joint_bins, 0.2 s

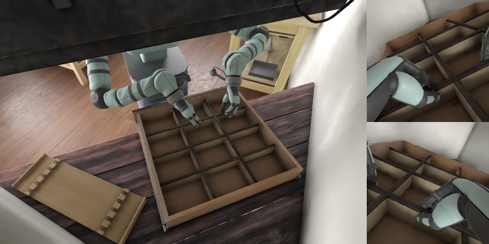R joints 54 22 -43 106 44 -90 104, 542 44 869, 11 47 -87, 99 -4 10, 4, tips 12 30 104, 17 47 105, 3 47 106. L joints 49 61 -42 117 60 -67 95, 543 155 868, 9 -42 -90, -100 -6 -7, 4, tips 13 -29 105, 19 -45 106, 3 -46 105. Torso joints 189. Base. Camera 997 -155 1452, -62 19 -76, 33 94 -3

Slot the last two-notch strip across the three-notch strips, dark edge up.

128 128 128 128 128 128 128 17 127 122 130 127 132 129 128 130 129 128 128 128 128 128 128 128 17 128 134 130 131 124 130 128 125 129 128 128 128 128
